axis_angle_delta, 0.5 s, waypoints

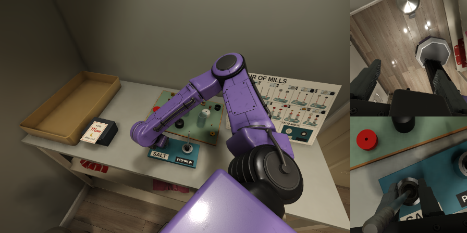R 426 -273 61, 15 -45 -88, -95 -32 0, 34. L 364 434 458, 0 0 -100, 0 -100 0, 94. Base. Head -43 50. Camera 107 -53 682, 47 -45 -76, -69 -73 0

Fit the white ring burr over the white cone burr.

right position: 0.0 0.0 -0.2; gripper: 2.4
left position: 0.0 0.0 0.0
base: 0.0 0.0 0.0
